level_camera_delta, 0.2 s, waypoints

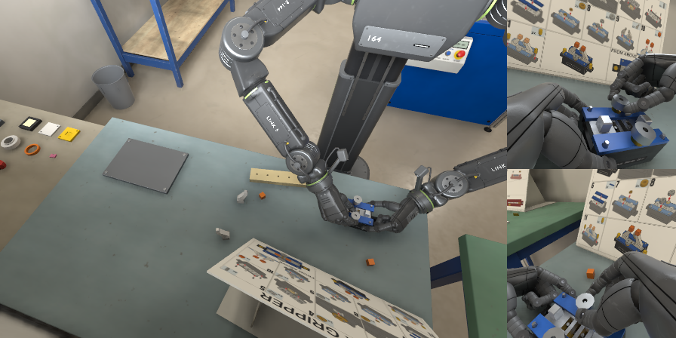R 245 617 258, 73 68 -2, -3 0 -100, 6, tips 13 27 104, 13 54 105, 6 36 60, -8 33 53, -18 33 48. L 291 648 269, -81 53 26, 31 0 95, 35, tips 13 -7 104, 13 -72 105, 5 -37 52, -8 -36 47, -18 -36 43. Base. Camera 677, -1 84 54, 100 1 0

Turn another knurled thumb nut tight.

R503501501500514500494t505534482i508463479m500500498r500500499l501500498 L500500500500500500485t502485499i501515499m500500500r500500500l501501500 B500500500
